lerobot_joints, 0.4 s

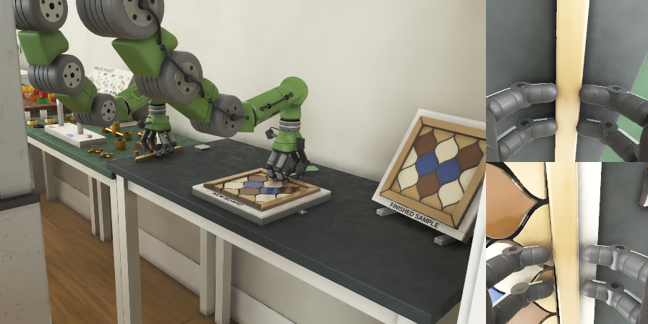R joints -7 40 4 56 137 124 145, 637 -126 27, 0 0 -100, 100 -2 0, 26, tips 19 -21 130, 18 21 130, -18 21 130, -18 -21 130. L joints 22 18 20 66 132 132 30, 535 383 6, 0 0 -100, -18 98 0, 17, tips 18 17 129, 18 -16 129, -18 -16 130, -18 17 130. Torso joints 750. Base. Camera -346 -955 463, 67 69 -29, 72 -69 3
{"right_j1.pos": -7.4, "right_j2.pos": 40.2, "right_j3.pos": 4.0, "right_j4.pos": 55.9, "right_j5.pos": 136.6, "right_j6.pos": 124.1, "right_j7.pos": 145.4, "right_grip.pos": 21, "right_thumb_x.pos": 18.6, "right_thumb_y.pos": -21.0, "right_thumb_z.pos": 130.4, "right_index_x.pos": 18.4, "right_index_y.pos": 20.9, "right_index_z.pos": 130.0, "right_middle_x.pos": -18.4, "right_middle_y.pos": 21.0, "right_middle_z.pos": 130.2, "right_ring_x.pos": -18.4, "right_ring_y.pos": -21.2, "right_ring_z.pos": 130.4, "left_j1.pos": 22.3, "left_j2.pos": 18.3, "left_j3.pos": 19.9, "left_j4.pos": 66.5, "left_j5.pos": 131.6, "left_j6.pos": 132.3, "left_j7.pos": 29.9, "left_grip.pos": 13, "left_thumb_x.pos": 17.9, "left_thumb_y.pos": 17.3, "left_thumb_z.pos": 129.4, "left_index_x.pos": 18.4, "left_index_y.pos": -15.5, "left_index_z.pos": 129.3, "left_middle_x.pos": -18.4, "left_middle_y.pos": -16.0, "left_middle_z.pos": 129.9, "left_ring_x.pos": -18.4, "left_ring_y.pos": 16.7, "left_ring_z.pos": 130.0, "t1.pos": 750.0, "forward.pos": 0.0, "left.pos": 0.0, "turn_left.pos": 0.0}

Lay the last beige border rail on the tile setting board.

{"right_j1.pos": -5.3, "right_j2.pos": 35.6, "right_j3.pos": 10.1, "right_j4.pos": 61.0, "right_j5.pos": 129.3, "right_j6.pos": 135.4, "right_j7.pos": 136.1, "right_grip.pos": 20, "right_thumb_x.pos": 18.7, "right_thumb_y.pos": -20.9, "right_thumb_z.pos": 130.4, "right_index_x.pos": 18.4, "right_index_y.pos": 21.0, "right_index_z.pos": 129.9, "right_middle_x.pos": -18.4, "right_middle_y.pos": 20.5, "right_middle_z.pos": 130.0, "right_ring_x.pos": -18.4, "right_ring_y.pos": -21.5, "right_ring_z.pos": 130.5, "left_j1.pos": 20.0, "left_j2.pos": 13.3, "left_j3.pos": 29.4, "left_j4.pos": 68.4, "left_j5.pos": 122.8, "left_j6.pos": 144.5, "left_j7.pos": 16.6, "left_grip.pos": 2, "left_thumb_x.pos": 18.2, "left_thumb_y.pos": 9.2, "left_thumb_z.pos": 124.5, "left_index_x.pos": 18.4, "left_index_y.pos": -1.5, "left_index_z.pos": 121.4, "left_middle_x.pos": -18.4, "left_middle_y.pos": -1.0, "left_middle_z.pos": 121.4, "left_ring_x.pos": -18.4, "left_ring_y.pos": 0.5, "left_ring_z.pos": 121.0, "t1.pos": 749.9, "forward.pos": -0.1, "left.pos": 0.0, "turn_left.pos": 0.0}
